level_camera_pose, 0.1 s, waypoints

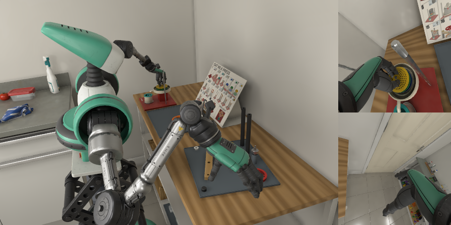R 126 490 558, -1 100 0, 92 0 -40, 96, tips 15 -12 123, 21 106 124, 4 106 125, -13 107 122, -28 104 102. L -111 683 1834, 2 100 0, -71 1 -71, 13, tips 15 -33 124, 22 -62 125, 4 -61 125, -12 -56 122, -28 -58 109. Base. Camera 816, -4 44 90, 100 8 0
R532623389499600500592500460096t500500500i500500500m500500500r500500500l500500500 L472671708502600500429501429013t500500500i500500500m500500500r500500500l500500500 B500500500

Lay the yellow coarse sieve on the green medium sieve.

R532623389499600500592501461096 L472671708501600502429502429013t500501500i500499500m500499500r500499500l500499500
